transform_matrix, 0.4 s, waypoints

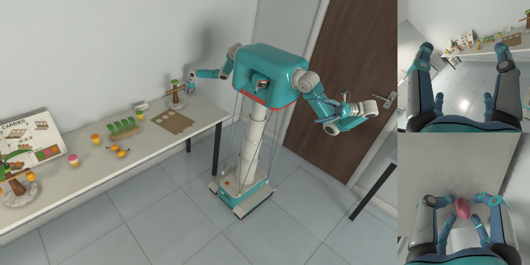R 76 -764 26, 6 -27 -96, -59 -79 19, 46, tips 0 -30 123, 30 0 123, 0 29 123, -30 0 123. L 188 468 522, 72 -69 -14, -66 -73 21, 126, tips 0 73 123, 73 0 123, 0 -73 123, -73 0 123. Base. Camera 1258 841 1163, -49 -60 -64, -78 62 2
right matrix: 0.808 -0.586 0.060 0.076 -0.552 -0.788 -0.273 -0.764 0.207 0.187 -0.960 0.026; gripper: 0.046; thumb: 0.000 -0.030 0.123; index: 0.030 0.000 0.123; middle: 0.000 0.029 0.123; ring: -0.030 0.000 0.123
left matrix: 0.243 -0.655 0.715 0.188 0.063 -0.725 -0.686 0.468 0.968 0.211 -0.135 0.522; gripper: 0.126; thumb: 0.000 0.073 0.123; index: 0.073 0.000 0.123; middle: 0.000 -0.073 0.123; ring: -0.073 0.000 0.123
base: 0.000 0.000 0.000

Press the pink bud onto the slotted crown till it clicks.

right matrix: 0.808 -0.586 0.060 0.076 -0.551 -0.788 -0.274 -0.764 0.208 0.188 -0.960 0.026; gripper: 0.034; thumb: 0.000 -0.024 0.123; index: 0.025 0.000 0.123; middle: 0.000 0.023 0.123; ring: -0.025 0.000 0.123
base: 0.000 0.000 -0.001
